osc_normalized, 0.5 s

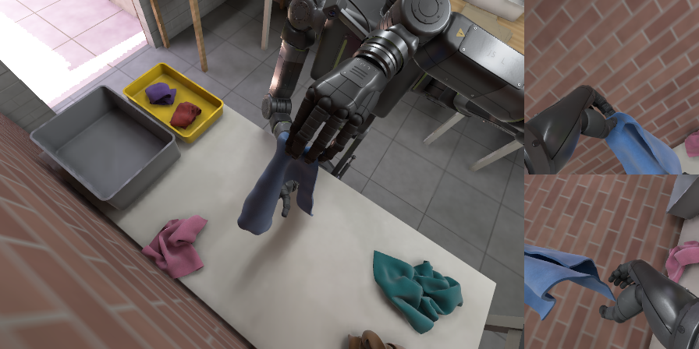R 530 36 268, 75 52 42, 57 -82 0, 50, tips 15 14 125, 21 79 125, 4 80 125, -12 80 121, -27 82 109. L 520 34 580, 56 -6 -82, -82 8 -57, 0, tips 14 -44 122, 16 -60 126, 4 -58 126, -13 -53 122, -27 -52 109. Base. Camera 721 93 892, -38 -20 -90, -59 80 7

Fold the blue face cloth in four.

[0.097, 0.057, 0.034, 0.000, 0.000, 0.000, -0.06, 0.000, 0.000, 0.000, 0.000, 0.000, 0.000, 0.000, 0.000, 0.000, 0.000, 0.000, 0.000, 0.000, 0.000, 0.000, 0.002, 0.000, -0.001, 0.000, 0.000, 0.000, 1.00, 0.000, 0.000, 0.000, 0.000, 0.000, 0.000, 0.000, 0.000, 0.000, 0.000, 0.000, 0.000, 0.000, 0.000, 0.000, 0.000, 0.000, 0.000]
